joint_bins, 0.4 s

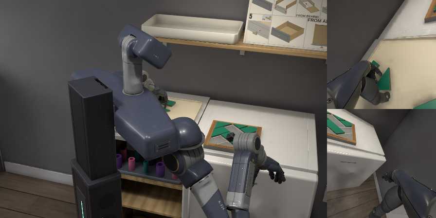R joints 78 54 -64 133 52 -101 30, 382 -270 947, 0 0 -100, 100 0 0, 96, tips 15 -12 123, 21 106 124, 4 106 125, -13 107 122, -28 104 102. L joints 94 76 -88 87 76 -54 1, 458 521 870, 1 0 -100, -99 -14 -1, 34, tips 15 -13 124, 15 -80 125, 7 -44 74, -10 -40 66, -22 -39 59. Torso joints 515. Base. Camera -509 -1020 1808, 48 75 -46, 84 -54 1

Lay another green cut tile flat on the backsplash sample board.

128 128 128 128 128 128 128 255 128 128 128 128 128 128 128 128 128 128 128 128 128 128 128 128 128 128 128 128 128 128 29 129 120 128 129 137 128 128 128 128 128 128 127 128 128 128 128 128 128 128
